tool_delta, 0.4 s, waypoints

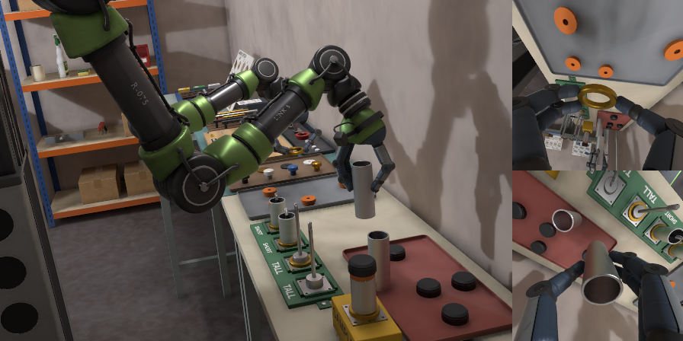R 171 412 1040, -2 100 1, -79 -2 61, 30, tips 0 -24 144, 12 24 146, -12 24 146. L 59 467 1446, -1 89 -46, 99 8 15, 41, tips 0 29 129, 12 -30 130, -12 -27 130. Base. Camera 1439, -3 33 94, 99 10 0

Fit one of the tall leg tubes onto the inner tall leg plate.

R554604430499502449486t500523491i500481493m500480494 L500500500500500500485t500490496i500511496m500509497 B500500500
